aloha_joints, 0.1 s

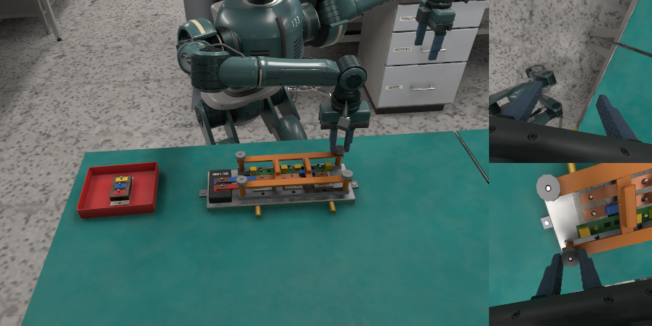R joints 112 17 -104 86 -69 84 94, 475 -39 95, 0 0 -100, -48 -88 0, 24. L joints 131 70 -100 109 114 -111 110, 362 339 207, 0 -3 -100, 92 -38 1, 80. Torso joints 242. Base. Camera 1084 -616 780, -66 34 -67, 49 87 -4
[2.285, 1.229, -1.750, 1.900, 1.995, -1.939, 1.914, 0.73, 1.950, 0.303, -1.818, 1.499, -1.196, 1.472, 1.638, 0.22, 0.242, 0.000, 0.000, 0.000]

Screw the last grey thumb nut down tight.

[2.284, 1.230, -1.750, 1.902, 1.994, -1.937, 1.914, 0.73, 1.996, 0.291, -1.883, 1.499, -1.146, 1.428, 2.168, 0.16, 0.243, 0.000, 0.000, 0.000]
